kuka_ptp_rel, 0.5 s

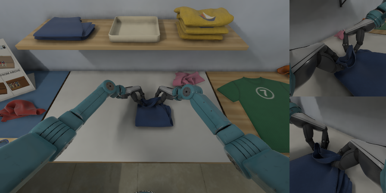R joints 40 11 -31 61 55 -47 3, 584 -61 32, -10 50 -86, 96 27 4, 1, tips 15 33 125, 21 49 125, 8 48 126. L joints 50 6 -39 43 77 -46 -19, 580 8 33, -21 -53 -82, -88 47 -7, 1, tips 16 -33 125, 22 -48 125, 8 -49 126. Torso joints 355. Base. Head 0 50. Camera 130 0 607, 65 0 -76, 0 -100 0

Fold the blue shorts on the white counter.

R: PTP_REL {A1 -0.50, A2 0.00, A3 0.17, A4 0.04, A5 0.17, A6 1.94, A7 -1.61}
R: GRIP(7.2)
R: SET_thumb({thumb_x -3.2, thumb_y -32.2, thumb_z 10.7})
R: SET_index({index_x 1.9, index_y 32.2, index_z 9.8})
R: SET_middle({middle_x -0.2, middle_y 26.0, middle_z 5.6})
L: PTP_REL {A1 -0.56, A2 0.01, A3 0.41, A4 0.29, A5 0.14, A6 1.39, A7 -1.93}
L: GRIP(6.7)
L: SET_thumb({thumb_x -2.9, thumb_y 33.7, thumb_z 11.2})
L: SET_index({index_x 3.4, index_y -31.6, index_z 9.3})
L: SET_middle({middle_x -0.8, middle_y -25.3, middle_z 5.1})
